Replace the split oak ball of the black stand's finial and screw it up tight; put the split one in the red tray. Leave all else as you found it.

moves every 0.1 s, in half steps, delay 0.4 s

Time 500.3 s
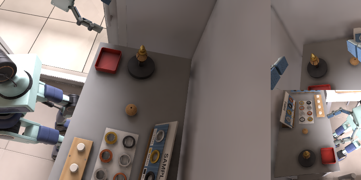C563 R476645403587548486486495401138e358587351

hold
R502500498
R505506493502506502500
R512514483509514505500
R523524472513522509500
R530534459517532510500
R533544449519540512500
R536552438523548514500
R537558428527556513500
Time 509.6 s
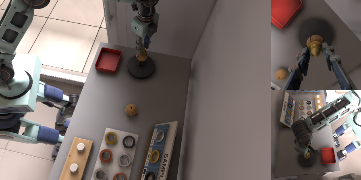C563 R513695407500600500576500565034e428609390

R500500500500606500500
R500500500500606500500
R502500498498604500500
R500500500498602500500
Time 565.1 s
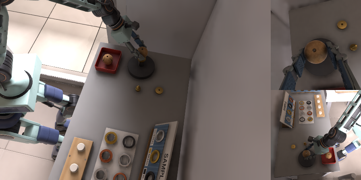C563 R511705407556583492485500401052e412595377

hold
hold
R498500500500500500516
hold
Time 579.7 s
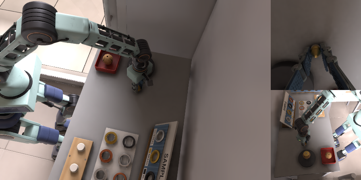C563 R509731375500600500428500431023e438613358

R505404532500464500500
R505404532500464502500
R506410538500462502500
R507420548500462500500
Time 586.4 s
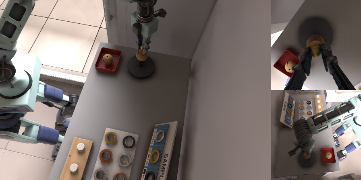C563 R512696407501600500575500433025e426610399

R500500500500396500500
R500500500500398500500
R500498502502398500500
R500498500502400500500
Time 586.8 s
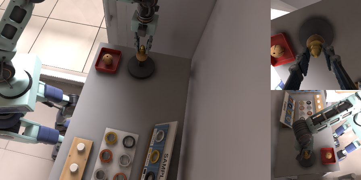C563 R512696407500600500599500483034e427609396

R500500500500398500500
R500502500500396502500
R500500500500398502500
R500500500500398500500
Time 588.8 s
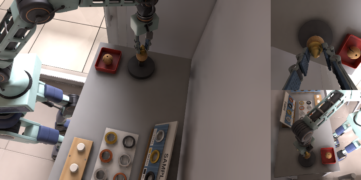C563 R512695407500600500415500448034e433608374

R500500502502440500466
R500500500500468500500
R500500500500494500500
R500500498500522500500
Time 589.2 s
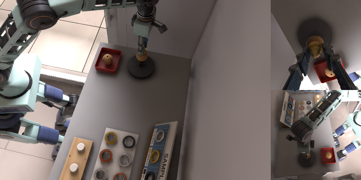C563 R512695407500600500473500404034e435609369

R500500498500548500500
R500500498498574500500
R500500498498592500500
R500500498498602500500
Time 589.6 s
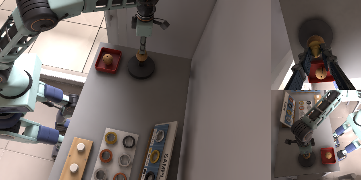C563 R512695407500600500487500401024e435610368

R500500498498602500500
R500500498498602500500
R500500498498600500500
R500500498498604500500
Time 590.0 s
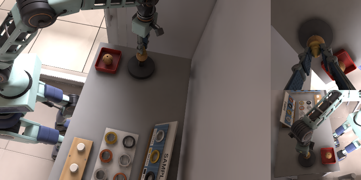C563 R512695407500600500430500429024e434609372

R500500498498604500500
R500500498498604500500
R500500498498600500500
R500500498498600500500
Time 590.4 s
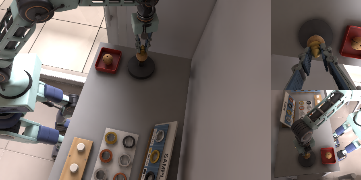C563 R512695407500600501401500487024e432608375

R500500498498604500500
R500500498498602500500
R500500498498602500500
R500500498498602500500
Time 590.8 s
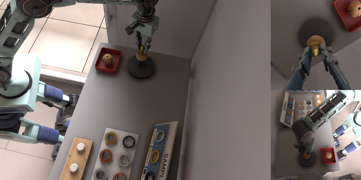C563 R512695407501600501421500561024e431607379

R500500498498602500500
R500500498498604500500e493502529
R500500498498602500500
R500500498498602500500
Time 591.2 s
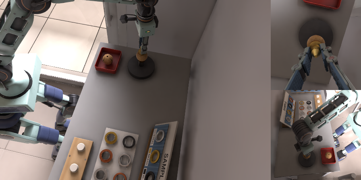C563 R512695407500600500485500599024e430607383

R500500498498602500500
R500500498498600500500
R500500498498600500500
R500500500498602500500
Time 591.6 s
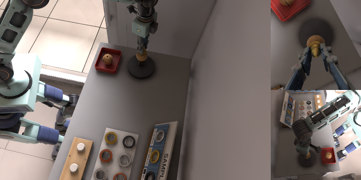C563 R512695407500600501559499580024e428607388

R500500500498604500500
R500500500498602500500
R500498500498598500500
R500498498500582500500
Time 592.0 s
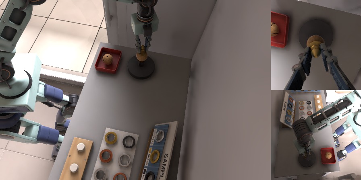C563 R512695407501600501599499516024e427608392

R500498498500560500500
R500498498500534500500
hold
hold
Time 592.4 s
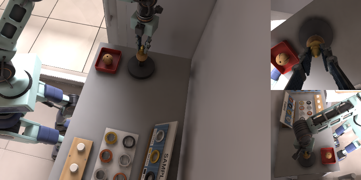C563 R512696407500600500580500440024e426609398

R500498500500476500510
R500498500500450500500
R500498500500424500500
R500502500500406502500
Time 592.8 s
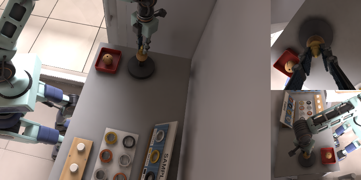C563 R512696407500600500570500429024e426610399

R500502500500398502500
R500500500500398500500
R500498500500398500500
R498500500500398500500
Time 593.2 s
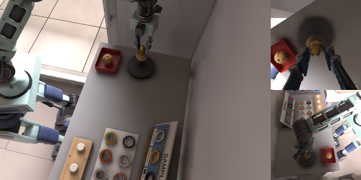C563 R512695407501600500593499464034e426609397

R500500500502398502500
R500500500502398502500
R500502500500398500500
R500500500500400500500
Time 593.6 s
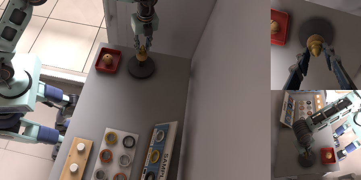C563 R512695407500600499587500549034e427608391

R500498500500398500500
R500500500500398500500
R500500500502398502500
R500500500502400502500
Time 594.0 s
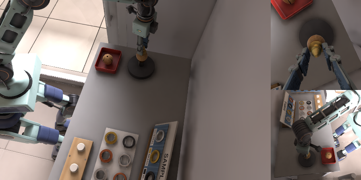C563 R512695407500600500537500593034e428607387

R500500500500398500500
R500500502500398500500
R500500500500398500500
R502500498500398500500
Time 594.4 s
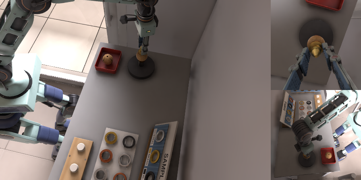C563 R512695407500600500462500593034e430607383

R500500500502400500500
R500500500502398502500
R500500500500400502500
R500500500500398500500
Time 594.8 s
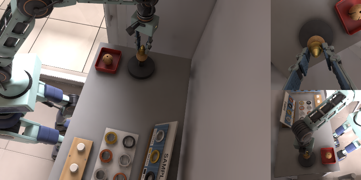C563 R512695407500600500405501531034e431607378

R500500500500400500500e503502488
R500500500500398500500
R500500502502396500500
R500500500502400500500
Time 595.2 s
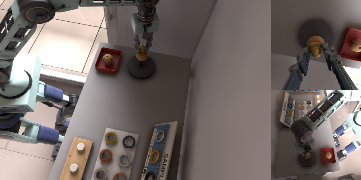C563 R512695407500600500410500456034e433608373

R500500498500418500500
R498500500500440500466
R500500502500468500500
R500500500500496500500
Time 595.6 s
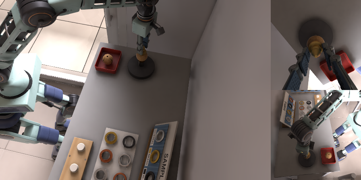C563 R513695407500600500467500406034e434609370

R500500500500522500500
R500500498500546500500
R500500498500574500500
R500500498500594500500
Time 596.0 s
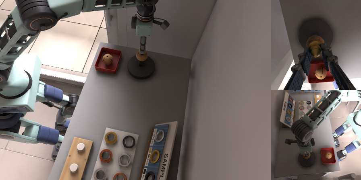C563 R512695407500600500494500400025e435609368

R500500498498602500500
R500500500498604500500
R500500498498600500500
R500500498498602500500
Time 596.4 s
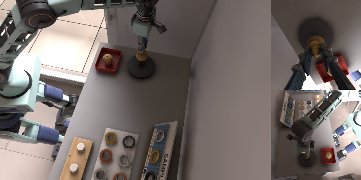C563 R512695407500600500445500416024e434609371

R500500498498602500500
R500500500498604500500
R500500500498602500500
R500500500498602500500
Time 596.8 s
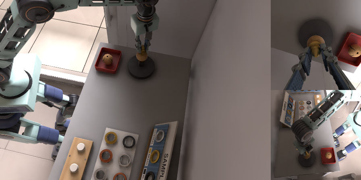C563 R512695407500600500402500478024e432607375

R500500498500602500500
R500500498500602500500
R500500500498602500500
R500500500498604500500
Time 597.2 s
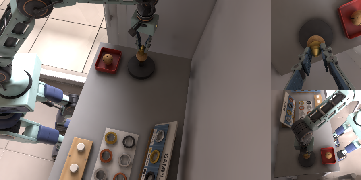C563 R512695407500600500411500545024e431607379

R500500500498604500500
R500500500498600500500
R500500500498602500500
R500500500498600500500
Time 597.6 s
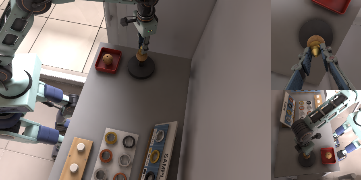C563 R512695407500600500477500597024e430607384

R500500500498600500500
R500500500498602500500
R500500500498602500500
R500500500498602500500
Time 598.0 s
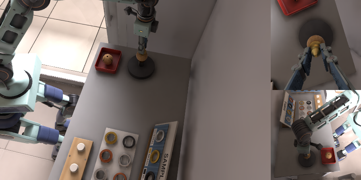C563 R512695407500600501543499590024e429607387

R500500500498600500500
R500500500498604500500
R500500500498602500500
R500500500498598500500
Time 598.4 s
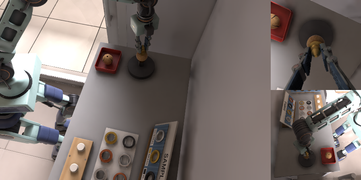C563 R512695407500600501594499535024e427608391

R500500500500582500500
R500500500500560500500
R500500500500534500500
hold
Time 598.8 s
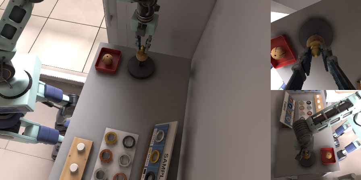C563 R512695407500600500588500452024e426609397

R500500500500502500500
hold
hold
R500500500500476500510
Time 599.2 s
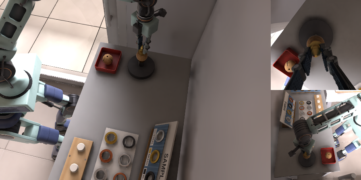C563 R512695407500600500570500429024e426610398

R500500500500450500500
R500500500500426500500
R500500500500406502500
R500500498500400502500
R500500500500400500500e503496486
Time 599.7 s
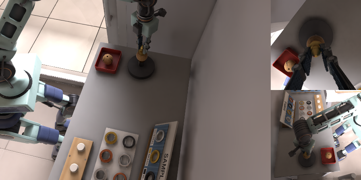C563 R512695407500600500578500438030e426609397

R500500500500398500500
R500500500500398500500
R500500500502398500500
R500500500502398502500
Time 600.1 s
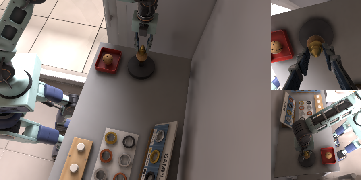C563 R512695407500600500600500493034e427609394

R500500500500398502500
R500502500500398500500
R500500500502398500500
R500500500502396500500
